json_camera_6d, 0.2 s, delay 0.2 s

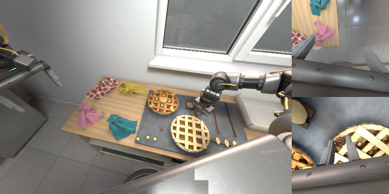R 344 116 737, 0 64 77, 56 64 -53, 25. L -337 -7 349, 0 64 77, -49 67 -56, 110. Base. Head -16 50. Camera 732, 0 -64 -77
{"right": {"position": [0.344, 0.116, 0.737], "rotation": [0.827, -0.434, 0.359, 0.563, 0.636, -0.528], "gripper": 0.025}, "left": {"position": [-0.337, -0.007, 0.349], "rotation": [0.873, 0.377, -0.309, -0.488, 0.671, -0.559], "gripper": 0.110}, "base": [0.000, 0.000, 0.000], "head": [-0.279, 0.873]}

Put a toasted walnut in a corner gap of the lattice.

{"right": {"position": [0.331, 0.192, 0.673], "rotation": [0.996, -0.066, 0.060, 0.089, 0.764, -0.639], "gripper": 0.024}, "left": {"position": [-0.337, -0.006, 0.349], "rotation": [0.873, 0.378, -0.308, -0.488, 0.671, -0.559], "gripper": 0.110}, "base": [0.000, 0.000, 0.000], "head": [-0.281, 0.871]}
